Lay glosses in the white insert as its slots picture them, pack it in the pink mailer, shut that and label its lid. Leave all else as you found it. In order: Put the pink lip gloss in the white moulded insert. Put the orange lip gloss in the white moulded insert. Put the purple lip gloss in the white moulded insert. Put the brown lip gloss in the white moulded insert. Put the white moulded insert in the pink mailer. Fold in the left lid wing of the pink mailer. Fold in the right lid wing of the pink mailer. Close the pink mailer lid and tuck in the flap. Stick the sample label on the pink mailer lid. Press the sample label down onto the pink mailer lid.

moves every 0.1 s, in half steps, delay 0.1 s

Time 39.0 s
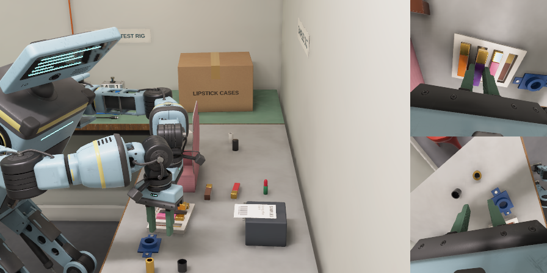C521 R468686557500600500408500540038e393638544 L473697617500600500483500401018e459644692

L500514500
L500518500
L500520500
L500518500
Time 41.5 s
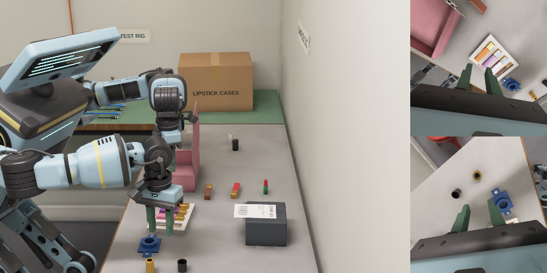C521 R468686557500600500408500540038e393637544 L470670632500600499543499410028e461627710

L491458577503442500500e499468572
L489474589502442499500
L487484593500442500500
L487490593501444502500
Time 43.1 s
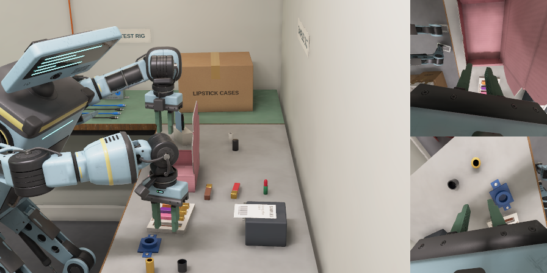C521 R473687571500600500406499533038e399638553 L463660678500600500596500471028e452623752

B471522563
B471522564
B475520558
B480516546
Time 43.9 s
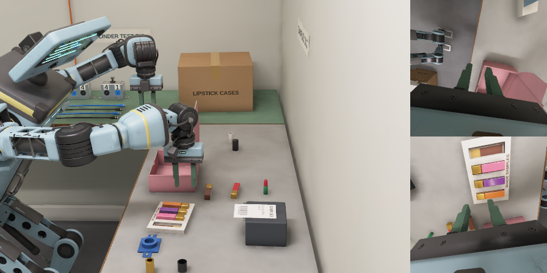C521 R482686621500600500400500510038e414637586 L446660723500600500600500494028e418623793

hold
hold
hold
hold
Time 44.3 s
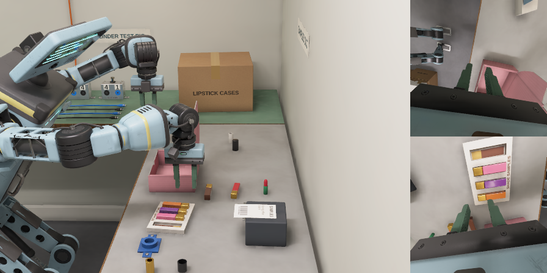C521 R482686621500600500401500510038e414638586 L447660723500600500600500494028e418623792

R501502502
R507504510506500498500
R517506520513500498500
R532514538526500499500
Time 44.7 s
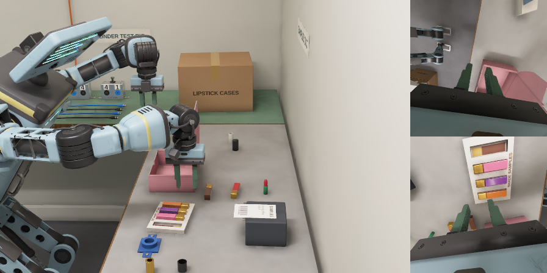C521 R483687623501600504401500510038e415639587 L447660723500600500600500494028e418623792

R545520556537500496500
R550524563541500495500
R550520560540500494500
R538514547531500495500
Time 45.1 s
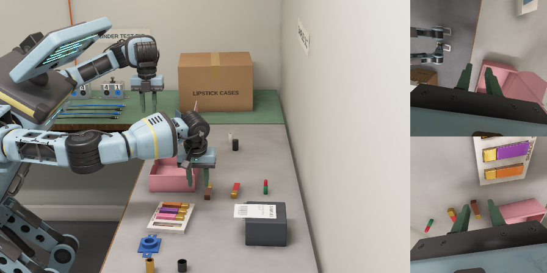C521 R493691636503595532400500510038e419646595 L447660723500600500600500494028e418623792

R524510530520502498500
R511504512
R502502503
hold
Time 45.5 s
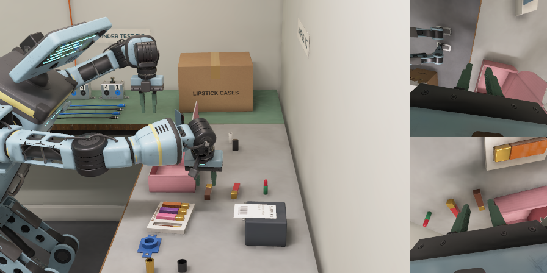C521 R497693640504591541401500511038e420648598 L447660723500600500600500494028e418623792

hold
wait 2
R501508504
R501518509
R502534516500498500500
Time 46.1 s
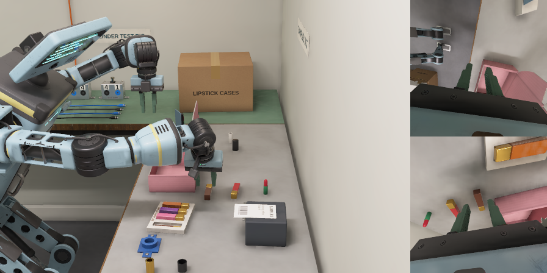C521 R497695640504591540401500511038e420649598 L447660723500600500600500494028e418623792

R502544520
R502546520e505516514
R502536516
R501524509
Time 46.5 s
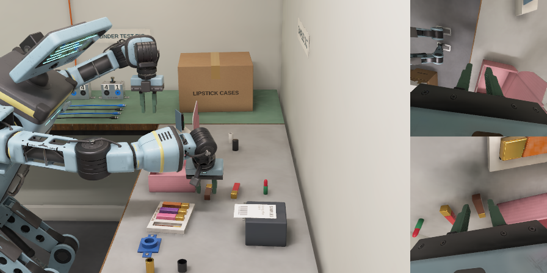C521 R497703644504591541400500510038e421653601 L447660723500600500600500494028e418623792

R501514504
R500506503
hold
R500500500
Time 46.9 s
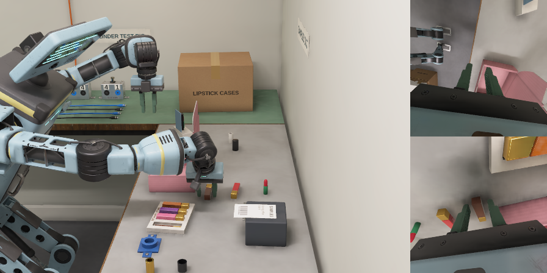C521 R497705645504591541400500510038e421654601 L447660723500600500600500494028e418623792

R502498499500500500477
hold
hold
hold
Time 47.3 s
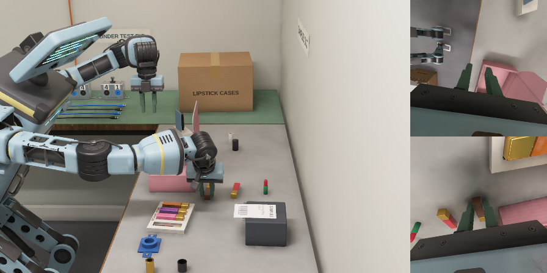C521 R497705645504591541400500510018e421654601 L447660723500600500600500494028e418623792

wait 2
R499492498500500500496
R499480491
R496464481500506500500
R490452473498514501500
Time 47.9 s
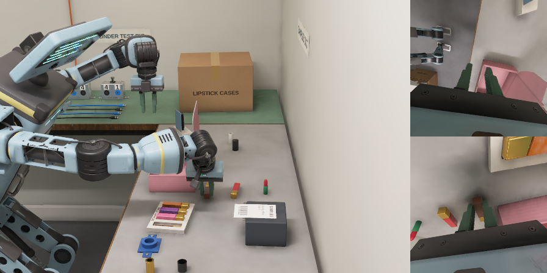C521 R497702644504591540401500510018e421652599 L447660723500600500600500494028e418623792

R479446463493530505500
R470444458490544507500
R465448454490552507500e464460432
R461456452491556509500e459460436
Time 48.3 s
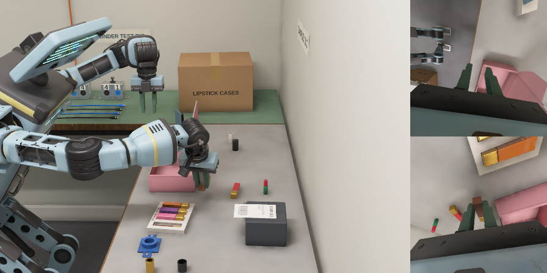C521 R492691636511594533406499535018e415645586 L447660723500600500600500494028e418623792

R457470447492560506500
R452482443493560505500
R451490442496560501500
R449498438497562500500
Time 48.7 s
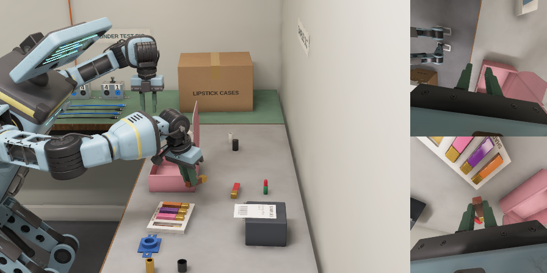C521 R483685624520596521430499572018e404640572 L447660723500600500600500494028e418623792

R450504440498560497500
R451510442499560496500e441492449
R455522446501560494500e443500455
R458534449503560490500
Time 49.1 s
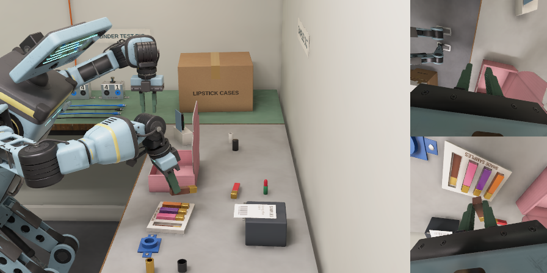C521 R472686611531595508469502595018e392640561 L447660723500600500600500494028e418622792

R461546452503558490500
R465544458505552489500
R474536470503540490500
R483522480501526494500
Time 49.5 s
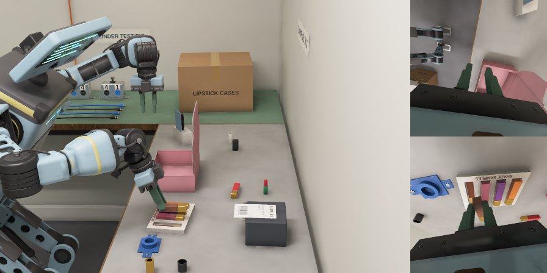C521 R464695602539592496509500600018e383644554 L447660723500600500600500494028e418623792

R493510490500514497500
hold
hold
R500500500
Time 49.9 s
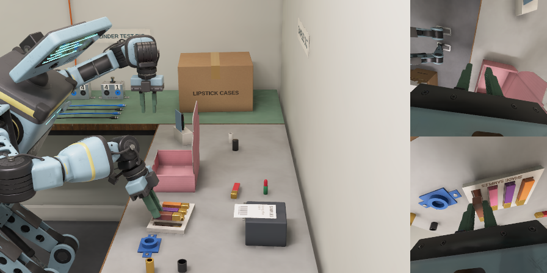C521 R463697600540591493518500598018e382645554 L447660723500600500600500494028e418622792

hold
R500504500
R500510500
R498516501
R498518501
R500518500
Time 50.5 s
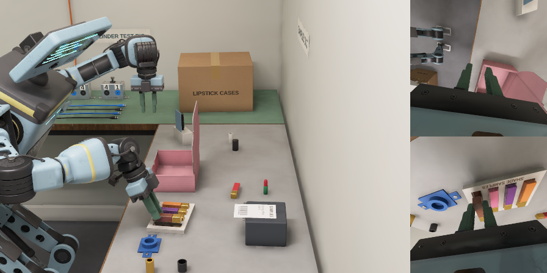C521 R462700600540591493518500598018e382646554 L447660723500600500600500494028e418622792

R500518500
R500514500
R500510500
hold
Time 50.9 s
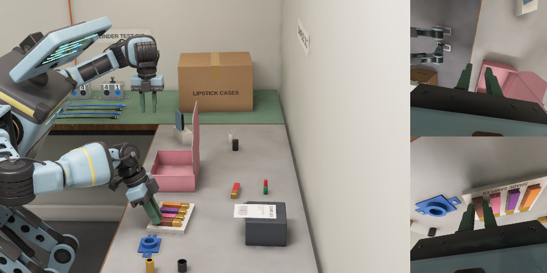C521 R462703600540591493517500598018e382647554 L447660723500600500600500494028e418622792

hold
hold
R500500500500502500510
R500500500500502500507
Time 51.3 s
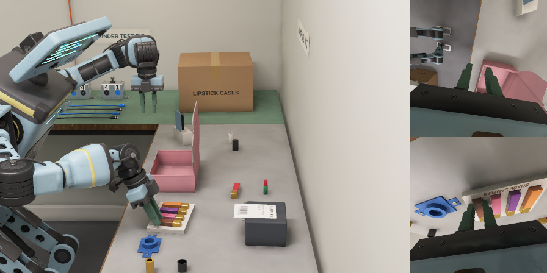C521 R462703600540591493518500598019e382647554 L447660723500600500600500494028e418622792

hold
hold
R500496500
R500488500e500490500
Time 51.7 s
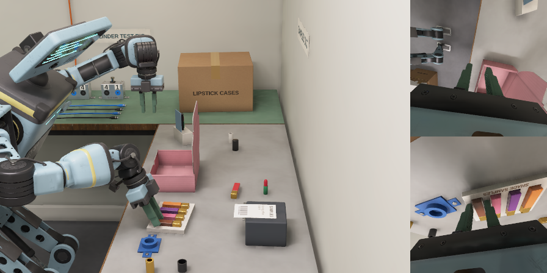C521 R462703600540591493518500598025e382647554 L447660723500600500600500494028e418622792

R501476502498496501500e500484500
R501466504497492502500e504482502
R503462508493482505512
R505466511490470510500
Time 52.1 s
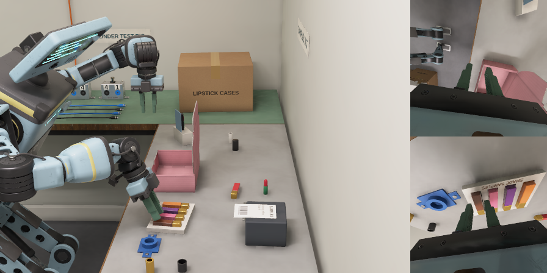C521 R463697601539592493511503599031e383644554 L447660723500600500600500494028e418623792

R508468514486458512518
R507476517483450514500
R508478519483446514512
R508480519483444514500
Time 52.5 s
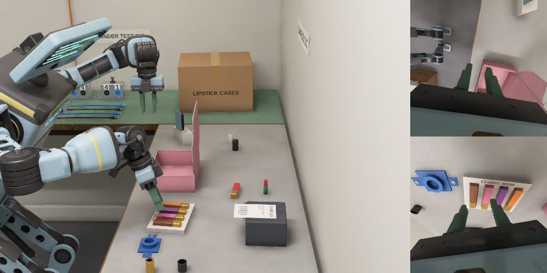C521 R464691604532595495476513596061e388641558 L447660723500600500600500494028e418623792

R509482520485444513512e528484519
R509486523485444513500e526482523
R510492525488444514511e530488525
R511500526488444514500e530494525
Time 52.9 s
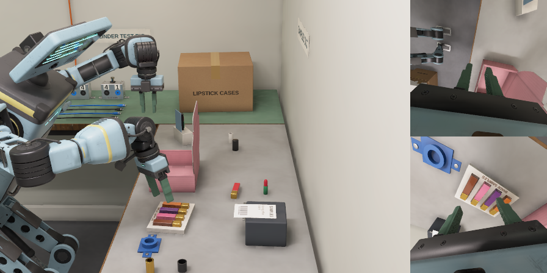C521 R466688609523597497437518576084e394638562 L447660723500600500600500494028e418623792

R513504525489444513512e531498527
R513508525491444511500e530500525
R511512522492444513510e527500525
R509516520494446512500
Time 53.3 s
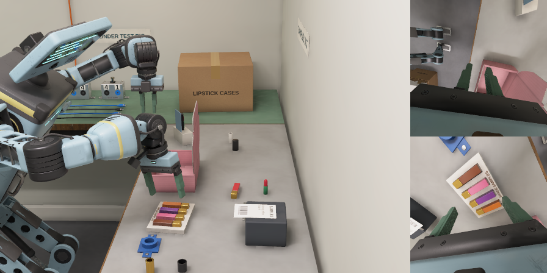C521 R469690614515599498410515542106e400638568 L447660723500600500600500494028e418623792

R507516517494456509504
R505512511496468505500
R502504506498482504500
hold
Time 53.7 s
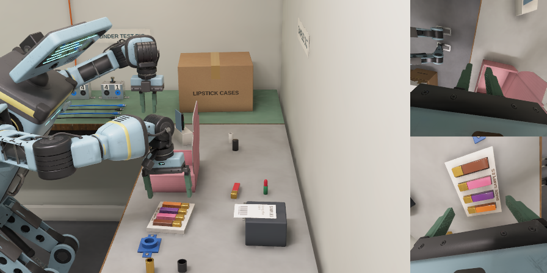C521 R470692617510599498402510518110e403639571 L447660723500600500600500494028e418623792

R500500500
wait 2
R500508500
R498518501
R497530500
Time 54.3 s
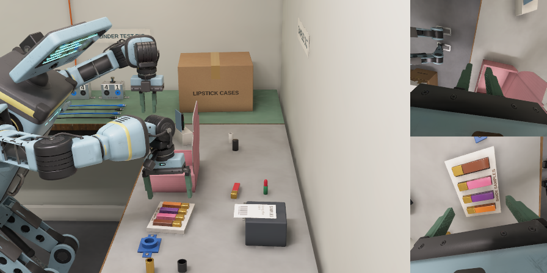C521 R470694617510600498402510518110e404640571 L447660723500600500600500494028e418623792

R499538498
R499540498
R500538500
R500530500e500504500
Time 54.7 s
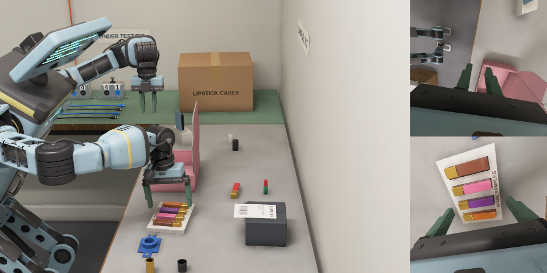C521 R470702617510599498402510518110e404643571 L447660723500600500600500494028e418623792

R498524501e500502500
R500514500
R500510500
hold
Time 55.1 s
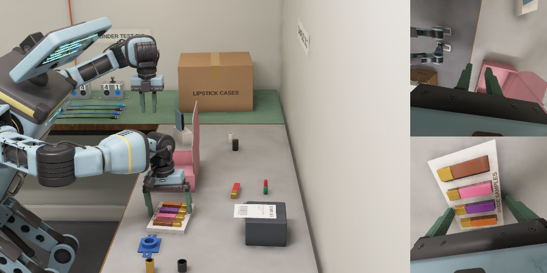C521 R470706617510599498402510518110e404644571 L447660723500600500600500494028e418623792

hold
R500500500500498500481
hold
hold
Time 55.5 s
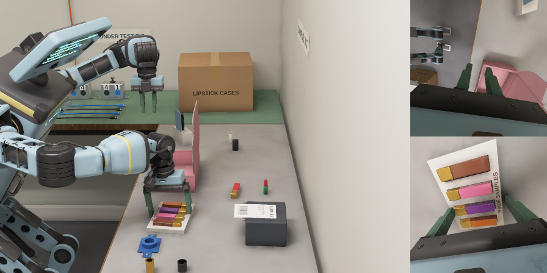C521 R470706617510599498402510517096e404644571 L447660723500600500600500494028e418623792

hold
hold
hold
R500500500500502500506
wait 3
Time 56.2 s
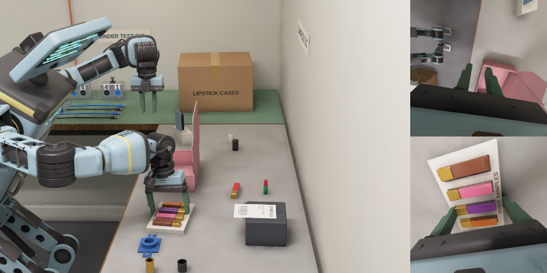C521 R470706617510599498402510518095e404644571 L447660723500600500600500494028e418623792

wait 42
R500492500 L512500499497500500500
R500482500 L528498497493500500500
R500466500 L553496495488500501500
R498454501 L573494492486500500500
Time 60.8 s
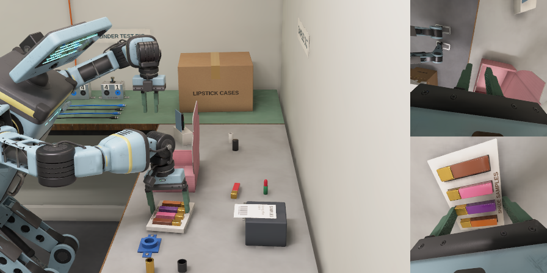C521 R470703617510599498402510518095e403643571 L451660723500600496600500494028e419624791

R495446511500498500500 L586494493483500500500
R492442523 L593494493481500501500e516508471
R485446540500498500500 L595494492480500502500
R479452554500496500500 L596492490478500501500
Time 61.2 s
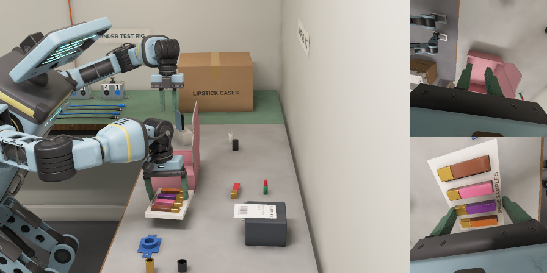C521 R468692620510599498402510517095e404638572 L470658721499599483600500494028e423626785

R475466565500496500500e513476522 L589494491480500499500
R471478572500496500500e520480528 L582492491483500500500
R468490576500496500500e522488531 L561494493487500499500
R468498579500496500500e524492534 L538496495492498499500
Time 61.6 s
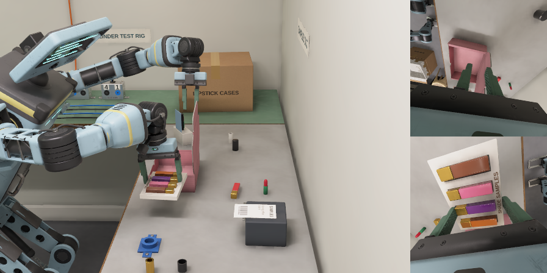C521 R462685634511599499402511514095e408634578 L488656719497595470600501493028e427628773

R471502580500496500500e527492542 L517500500
R478498582500496500500
R489500581501496502500 L500500500
R505496583502496499500
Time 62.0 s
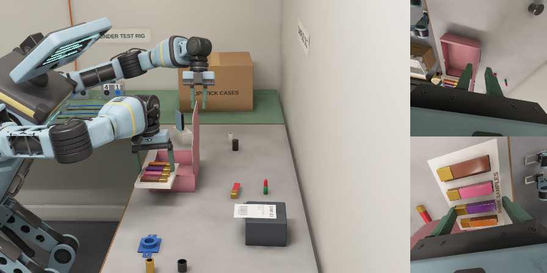C521 R457685652510599499401510511095e414633587 L491656719498595468600500494028e428628771

R516500582500496500500
R522500583500496500500e531496574
R525500583500496500500e527494579
R525498583502496499500e524494581
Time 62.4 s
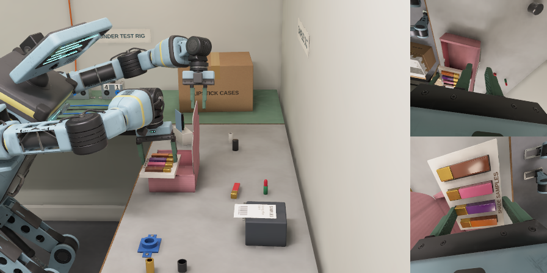C521 R460685669510600499401510508095e421632604 L491656719498595468600500494028e428628772

R524500579500496500500
R522496573500496497500
R514502551
R510500532502498499500
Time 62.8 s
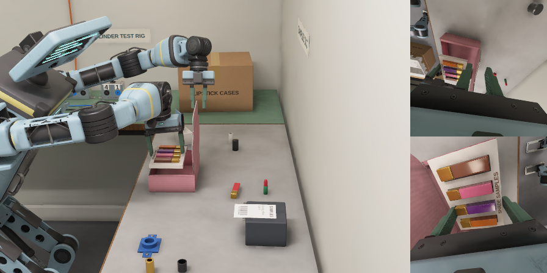C521 R465685686510599499401510506095e424633619 L491656719498595468600500494028e428628772

R505500514
hold
hold
hold
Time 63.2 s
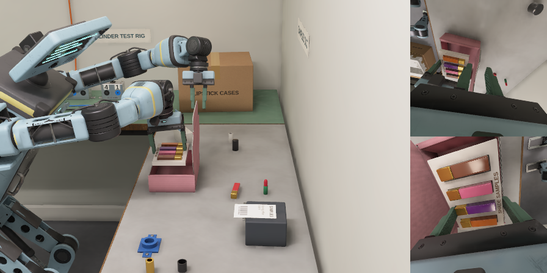C521 R466685688510599500401510505095e424633621 L491656719498595468600500494028e428628772

hold
hold
R502498499
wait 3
R503504500
R507512500
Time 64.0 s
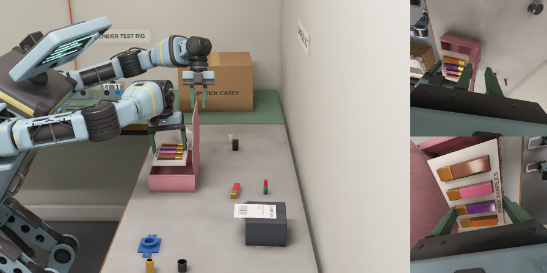C521 R466685688510599500401510505095e424633621 L491656719498595468600500494028e428628772

R513526498
R518536497500502500500
R518542497
R514544500
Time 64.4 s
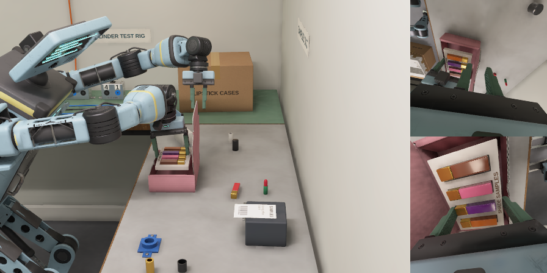C521 R469692688510599500401510506095e425638622 L491656719498595468600500494028e428628772

R507546500e502518503 L500500500
R503546500
R500536500
R498528501
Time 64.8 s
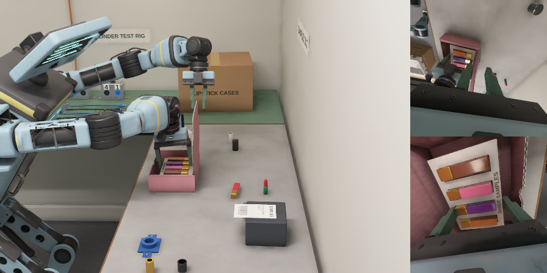C521 R471701688510599500401510506095e425642623 L491656719498595468600500494028e428628772

R500518500
R500508500
R500502500
hold
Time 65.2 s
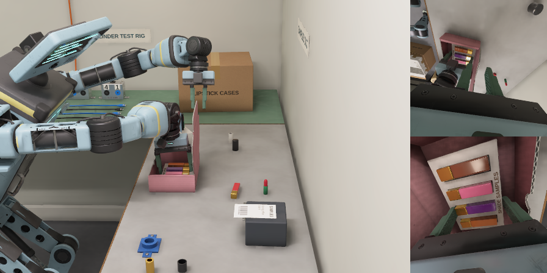C521 R471705688510599500401510506095e425644623 L491656719498595468600500494028e428628772

hold
R500500500500500500510
R500500500500500500507
hold
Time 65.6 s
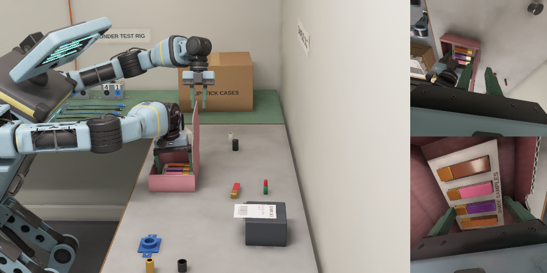C521 R471705688510599500401510506102e425644623 L491656719498595468600500494028e428628772

hold
R500494500
R500486500
R500472500
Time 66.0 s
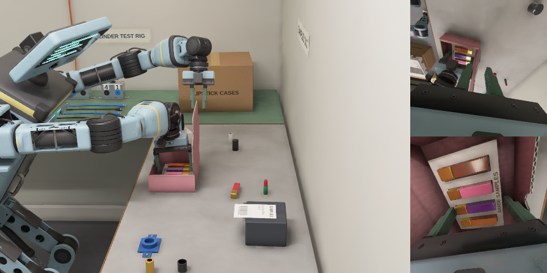C521 R471704688510599500401510506102e425643623 L491656719498595468600500494028e428628772

R500454500
R497440500
R493432500e495458496
R488426496500500500495
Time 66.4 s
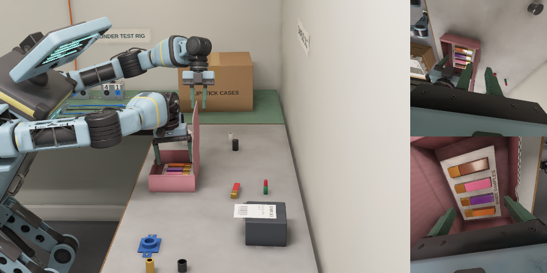C521 R470692688510599500401510506102e425637622 L492656719498595468600500494028e428628772

R485422486506500501500
R486420473514500502486
R489422454521498502500
R490424441527498503487e479484412
